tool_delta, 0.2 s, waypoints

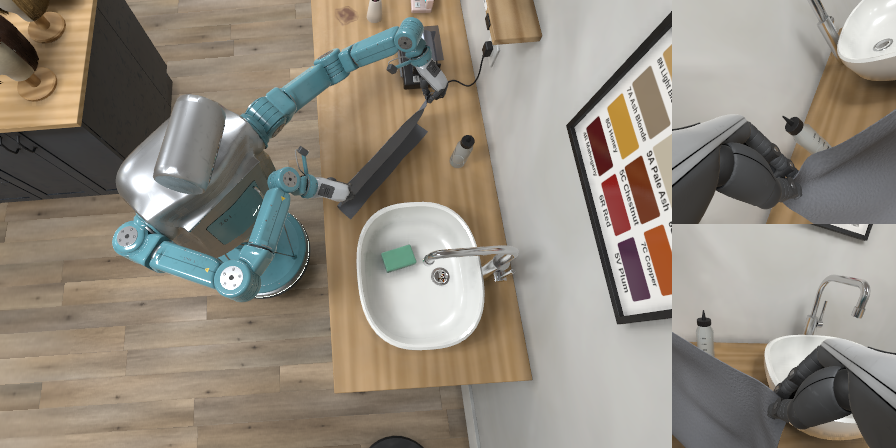R -11 1161 475, 35 84 41, 86 -12 -49, 0, tips 15 42 124, 21 49 125, 3 49 125. L 250 1155 765, 4 100 -2, -83 4 56, 0, tips 14 -38 125, 22 -49 125, 4 -48 125. Camera 2260, -4 95 30, 100 4 0

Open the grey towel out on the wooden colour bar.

R517519474493499494500t505538478i497474485m502486492 L499485467510499498501t507460478i496527485m500513493
